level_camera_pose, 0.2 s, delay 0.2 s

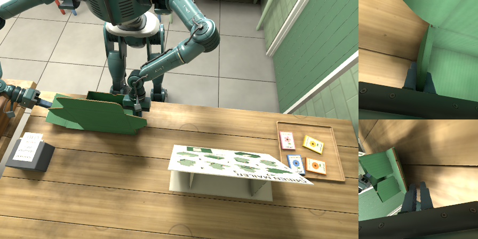R -557 784 403, 72 69 -5, -69 72 5, 9. L -177 803 349, -10 89 -45, -99 -8 8, 9. Base. Camera 829, 2 91 40, 100 -2 0
R361696351572569495431572505009 L456701337490589455401492508009 B500500500

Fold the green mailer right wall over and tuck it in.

R370685350579561495439579504045 L454701337495588453400499508000
